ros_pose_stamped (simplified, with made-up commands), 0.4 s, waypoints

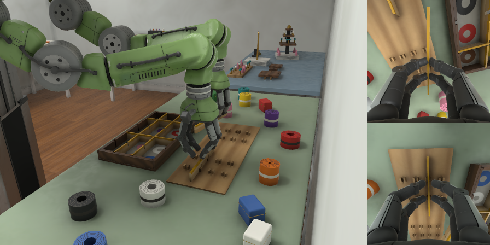R 456 -162 60, 0 0 -100, -87 50 0, 10, tips 19 -13 146, 18 13 146, -18 13 146, -18 -14 146. L 539 54 74, 0 0 -100, -67 74 0, 0, tips 18 5 145, 18 -8 146, -18 -7 146, -18 6 146. Base. Camera 349 -888 439, 9 92 -38, 99 -11 -3
right_pose: {position: {x: 0.4564, y: -0.1617, z: 0.0603}, orientation: {x: -0.502, y: 0.865, z: 0.000, w: 0.003}}
right_gripper: {position: 0.0103}
right_thumb: {thumb_x: 0.0187, thumb_y: -0.0133, thumb_z: 0.1463}
right_index: {index_x: 0.0184, index_y: 0.0131, index_z: 0.1464}
right_middle: {middle_x: -0.0184, middle_y: 0.0133, middle_z: 0.1464}
right_ring: {ring_x: -0.0184, ring_y: -0.0136, ring_z: 0.1462}
left_pose: {position: {x: 0.5387, y: 0.0545, z: 0.0735}, orientation: {x: -0.361, y: 0.932, z: 0.001, w: 0.001}}
left_gripper: {position: 0.0000}
left_thumb: {thumb_x: 0.0185, thumb_y: 0.0052, thumb_z: 0.1455}
left_index: {index_x: 0.0184, index_y: -0.0077, index_z: 0.1457}
left_middle: {middle_x: -0.0184, middle_y: -0.0068, middle_z: 0.1459}
left_ring: {ring_x: -0.0184, ring_y: 0.0061, ring_z: 0.1457}
base: {forward: 0.0000, left: 0.0000, turn_left: 0.000}

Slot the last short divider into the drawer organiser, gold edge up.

right_pose: {position: {x: 0.4566, y: -0.1618, z: 0.0602}, orientation: {x: -0.502, y: 0.865, z: 0.000, w: 0.003}}
right_gripper: {position: 0.0104}
right_thumb: {thumb_x: 0.0187, thumb_y: -0.0127, thumb_z: 0.1462}
right_index: {index_x: 0.0184, index_y: 0.0126, index_z: 0.1465}
right_middle: {middle_x: -0.0184, middle_y: 0.0130, middle_z: 0.1462}
right_ring: {ring_x: -0.0184, ring_y: -0.0132, ring_z: 0.1462}
left_pose: {position: {x: 0.4959, y: 0.0578, z: 0.0729}, orientation: {x: -0.209, y: 0.978, z: 0.003, w: -0.002}}
left_thumb: {thumb_x: 0.0184, thumb_y: -0.0257, thumb_z: 0.1230}
left_index: {index_x: 0.0184, index_y: 0.0353, index_z: 0.1107}
left_middle: {middle_x: -0.0184, middle_y: 0.0379, middle_z: 0.1094}
left_ring: {ring_x: -0.0184, ring_y: -0.0379, ring_z: 0.1107}
base: {forward: -0.0001, left: -0.0001, turn_left: 0.000}
